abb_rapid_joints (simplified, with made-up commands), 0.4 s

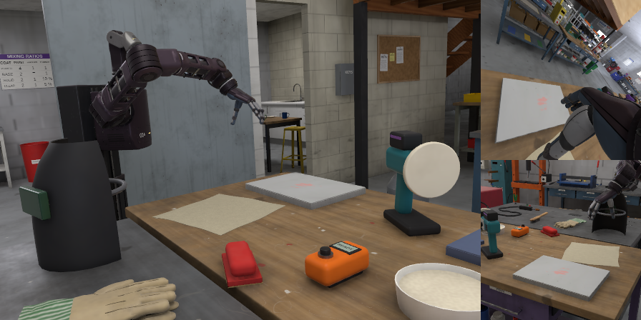R joints 123 36 -112 105 -100 67 -108, 540 -93 249, 0 0 -100, 100 0 0, 81, tips 13 -10 103, 18 89 104, 3 90 105, -11 90 102, -24 88 86. Torso joints 703. Camera 785 -1381 363, -21 96 -18, 98 20 -6
MoveAbsJ [123.2,36.0,-112.2,105.1,-99.9,67.5,-108.3], v10, fine, tool0;
g_MoveTo 80.6;
Set_thumb [12.5,-10.3,103.3];
Set_index [17.8,89.0,104.3];
Set_middle [3.3,89.6,105.3];
Set_ring [-10.6,89.9,102.2];
Set_little [-23.7,87.8,85.8];
Set_torso [703.0];

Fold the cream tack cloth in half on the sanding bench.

MoveAbsJ [124.2,39.4,-113.4,106.6,-100.9,70.1,-105.0], v60, fine, tool0;
